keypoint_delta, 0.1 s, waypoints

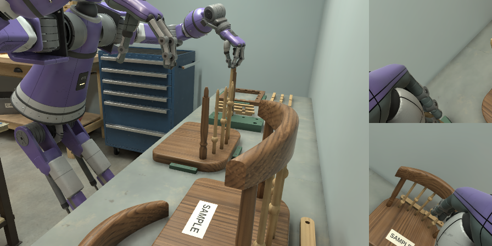R -78 79 583, 0 100 -1, 93 -1 -36, 96, tips 15 -12 123, 21 106 124, 4 106 125, -13 107 122. L 198 169 1158, 0 100 0, -81 0 59, 0, tips 16 -38 125, 24 -52 126, 6 -54 126, -10 -41 60. Base. Camera 448, 1 35 94, 100 -2 0

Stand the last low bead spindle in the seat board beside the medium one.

R500501499499499500500501503 L489500450506500497498500503t500493498i499503499m500504498r500500500 B499500500
